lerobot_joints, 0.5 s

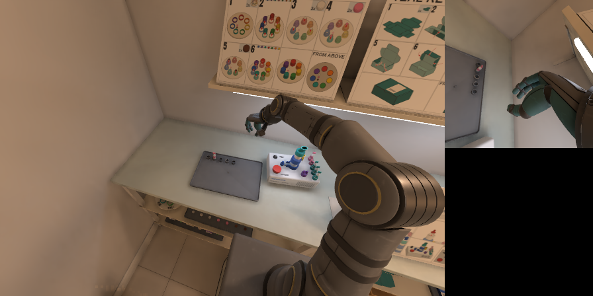R joints 11 21 35 91 4 35 -39, 534 206 265, 12 -8 -99, 60 80 1, 22, tips 12 22 104, 20 57 105, 6 57 105. Torso joints 584. Base. Head 17 49. Camera 14 182 734, 63 19 -75, 29 -96 0
{"j1.pos": 10.6, "j2.pos": 21.2, "j3.pos": 35.1, "j4.pos": 91.4, "j5.pos": 4.3, "j6.pos": 35.3, "j7.pos": -39.4, "grip.pos": 27, "thumb_x.pos": 12.3, "thumb_y.pos": 22.2, "thumb_z.pos": 104.1, "index_x.pos": 20.3, "index_y.pos": 56.7, "index_z.pos": 105.2, "middle_x.pos": 5.5, "middle_y.pos": 56.8, "middle_z.pos": 105.5, "t1.pos": 583.9, "forward.pos": 0.0, "left.pos": 0.0, "turn_left.pos": 0.0, "pan.pos": 17.1, "tilt.pos": 48.6}

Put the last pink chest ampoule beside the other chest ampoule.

{"j1.pos": -10.4, "j2.pos": 39.6, "j3.pos": 30.9, "j4.pos": 77.3, "j5.pos": -8.4, "j6.pos": 31.5, "j7.pos": -34.1, "grip.pos": 28, "thumb_x.pos": 12.4, "thumb_y.pos": 21.3, "thumb_z.pos": 104.7, "index_x.pos": 20.3, "index_y.pos": 56.7, "index_z.pos": 105.2, "middle_x.pos": 5.5, "middle_y.pos": 57.3, "middle_z.pos": 105.4, "t1.pos": 583.9, "forward.pos": 0.0, "left.pos": -0.2, "turn_left.pos": 0.0, "pan.pos": 17.1, "tilt.pos": 48.6}
